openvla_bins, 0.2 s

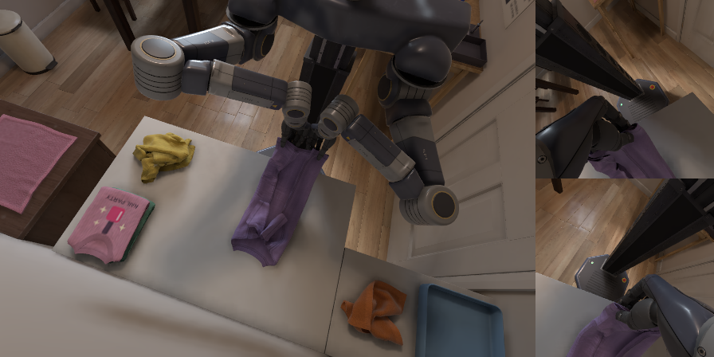R 56 -121 810, -24 66 71, 44 -58 69, 0, tips 16 37 126, 23 52 126, 4 52 127, -12 48 122, -28 49 110. L 170 -80 801, -17 69 70, -20 67 -71, 1, tips 15 -36 126, 20 -52 126, 4 -52 126, -13 -47 122, -27 -49 109. Base. Camera 1615, 7 -41 -91

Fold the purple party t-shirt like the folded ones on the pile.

125 129 110 134 132 128 0 128 128 128 128 128 128 128 128 128 128 128 128 128 128 128 125 129 110 134 129 128 0 128 128 128 128 128 128 128 128 128 128 128 128 128 128 128 128 128 128
